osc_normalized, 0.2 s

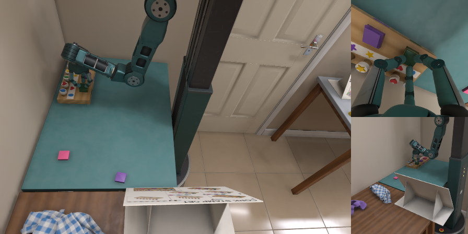R 414 -78 76, 0 0 -100, -6 100 0, 23, tips 0 -19 154, 17 10 154, -17 10 154. Base. Camera 129 788 919, -16 -62 -77, -99 5 16

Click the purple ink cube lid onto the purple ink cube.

[-0.003, 0.006, 0.007, 0.000, 0.000, 0.014, 0.75, 0.000, -0.014, -0.006, 0.006, 0.005, -0.003, -0.008, 0.006, -0.003, 0.000, 0.000, 0.000]
